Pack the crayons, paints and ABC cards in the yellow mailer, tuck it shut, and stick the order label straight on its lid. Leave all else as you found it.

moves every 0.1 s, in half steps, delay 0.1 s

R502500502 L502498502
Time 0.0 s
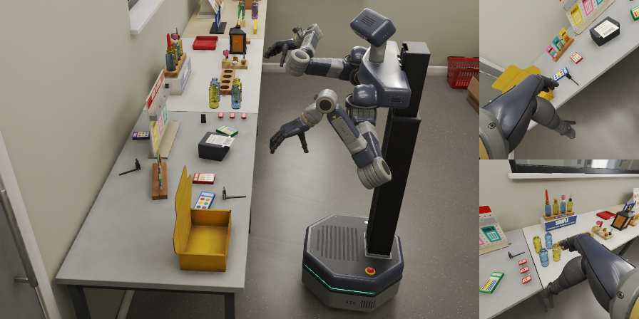C533 R544725822447579469437487576096t515488623i521606624m504606625r487607622l472604602e565700749 L546730619500600500598500482096t515512623i521394624m504394625r487393622l472396602e617736588

R502488502
R502472502
R504466502
R504468502
R504478502
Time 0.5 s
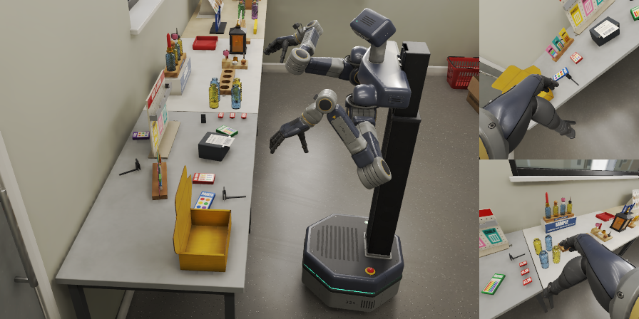C533 R544719822447579469437487576096t515488623i521606624m504606625r487607622l472604602e566698750 L546730619500600500598500482096t515512623i521394624m504394625r487393622l472396602e616736588

R502490502
hold
hold
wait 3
R504500504
hold
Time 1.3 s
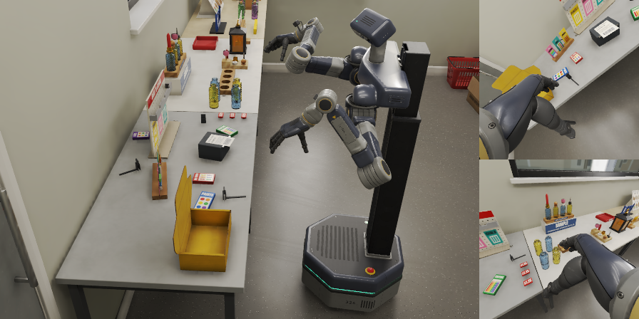C533 R544717822447579469437487576096t515488623i521606624m504606625r487607622l472604602e566697750 L546730619500600500598500482096t515512623i521394624m504394625r487393622l472396602e616736588

hold
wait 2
R505496506500502500500
R509490511502506502500
R514486517504508502500e497506506
R516480521504510502500e493514509
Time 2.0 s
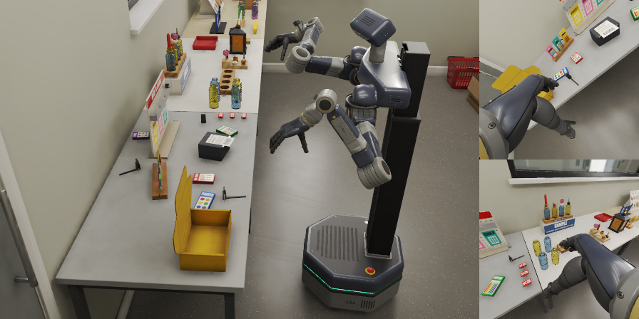C533 R545716824446579472439486578096t515488623i521606624m504606625r487607622l472604602e565698751 L546730619500600500598500482096t515512623i521394624m504394625r487393622l472396602e616736588

R518474524506514503500e493518513
R523468528509516505500e491522515
R527462530509520505500e492524519
R529456531511522505500e492524523
R531452529513522507500e490530525
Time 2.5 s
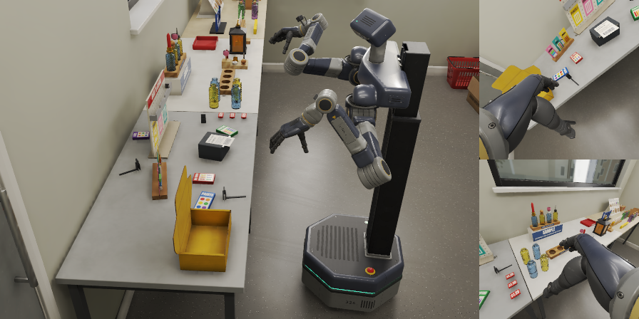C533 R550707831440579487452478585096t515488623i521606624m504606625r487607622l472604602e563703756 L546730619500600500598500482096t515512623i521394624m504394625r487393622l472396602e616736588

R533448525515522507500e491534529
R532442521517524506500e493536533
R530438515519524508500e493542535
R527436507521522510500e496544541
R522434500521520510500e498540538
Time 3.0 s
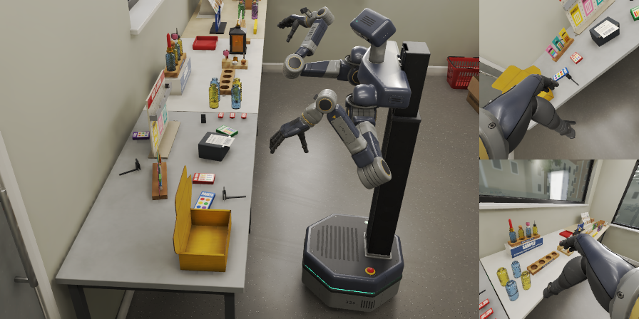C533 R558691838435575514474461588096t515488623i521606624m504606625r487607622l472604602e562713766 L546730619500600500598500482096t515512623i521394624m504394625r487393622l472396602e616736588

R517436490523520510500e502544542
R510440481525518508500e504548544
R501444472527514507500e509550551
R495452464527510505500e513544551
R488462459526506504500e515546551
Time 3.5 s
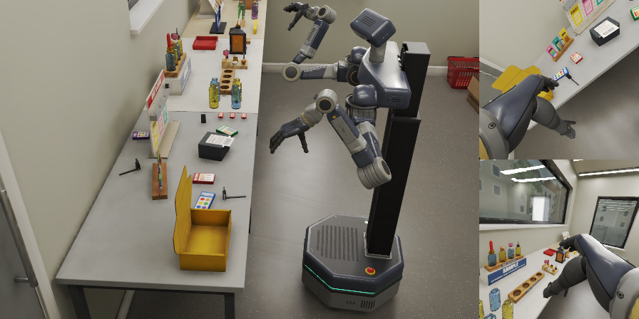C533 R560674833434563542492439579096t515488623i521606624m504606625r487607622l472604602e563726779 L546730619500600500598500482096t515512623i521394624m504394625r487393622l472396602e616736588

R483476453530504495500e522544558
R484492455532502481500e526538566
R484502461537500470500e536526579
R477500472539494470500e547516592
R464490481536486478500e555506597
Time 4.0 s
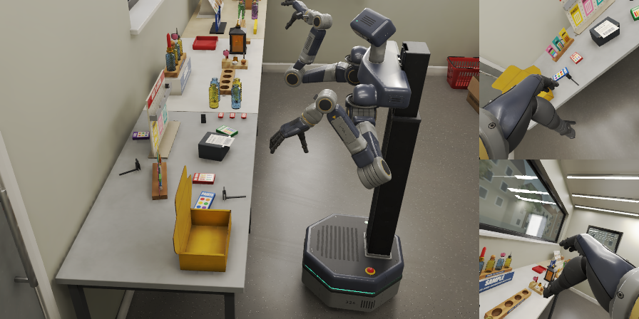C533 R556670823443556560485421559096t515488623i521606624m504606625r487607622l472604602e570734794 L546730619500600500598500482096t515512623i521394624m504394625r487393622l472396602e616736588

R451486487525478490500e563494596
R445494489514472495500e567494588
R445508491506468495500e572490576
R447524493497468494500e575492567
R453540496487470491500e576492561
